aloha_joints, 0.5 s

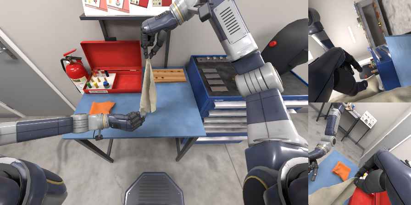R joints 17 93 -49 64 112 -90 -40, 496 21 1252, -3 26 -97, -11 96 26, 0, tips 13 41 124, 16 52 126, 6 45 63, -10 43 56, -22 42 51. L joints 67 89 -130 114 23 36 -38, 385 64 1016, 71 -65 -28, 65 75 -12, 11, tips 15 -28 125, 15 -65 125, 6 -44 75, -10 -40 66, -22 -40 59. Torso joints 616. Base. Head 0 52. Camera 109 1 1470, 61 0 -79, 0 -100 0
[1.172, 1.561, -2.274, 1.994, 0.398, 0.626, -0.659, 0.12, 0.015, -0.028, 0.125, 0.015, -0.065, 0.125, 0.006, -0.044, 0.075, -0.010, -0.040, 0.066, -0.022, -0.040, 0.059, 0.294, 1.619, -0.862, 1.114, 1.955, -1.578, -0.706, 0.00, 0.013, 0.041, 0.124, 0.016, 0.052, 0.126, 0.006, 0.045, 0.063, -0.010, 0.043, 0.056, -0.022, 0.042, 0.051, 0.616, 0.000, 0.000, 0.000, -0.001, 0.907]

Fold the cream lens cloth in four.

[1.049, 1.530, -2.273, 1.881, 0.402, 0.722, -0.641, 0.12, 0.015, -0.028, 0.125, 0.015, -0.065, 0.126, 0.006, -0.044, 0.075, -0.010, -0.040, 0.065, -0.021, -0.040, 0.059, 0.295, 1.617, -0.862, 1.118, 1.955, -1.576, -0.705, 0.00, 0.016, 0.051, 0.120, 0.019, 0.040, 0.121, 0.006, 0.045, 0.063, -0.011, 0.042, 0.056, -0.021, 0.041, 0.051, 0.617, 0.000, 0.000, 0.000, -0.001, 0.907]
